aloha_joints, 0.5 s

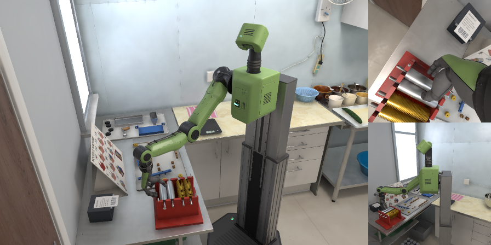R joints 47 -4 49 -104 34, 573 -88 980, -62 34 -71, 61 -37 -70, 55, tips 15 12 124, 24 82 125, 6 82 125, -10 40 66. Torso joints 856. Base. Camera 1140 877 1973, -53 -70 -49, -79 62 -3
[0.821, -0.078, 0.862, -1.810, 0.589, 0.57, 0.015, 0.012, 0.124, 0.024, 0.082, 0.125, 0.006, 0.082, 0.125, -0.010, 0.040, 0.066, 0.856, 0.000, 0.000, 0.000]

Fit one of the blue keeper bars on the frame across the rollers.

[0.848, -0.075, 0.893, -1.868, 0.588, 0.57, 0.015, 0.012, 0.124, 0.024, 0.082, 0.125, 0.006, 0.082, 0.125, -0.010, 0.040, 0.066, 0.856, 0.000, 0.000, 0.000]
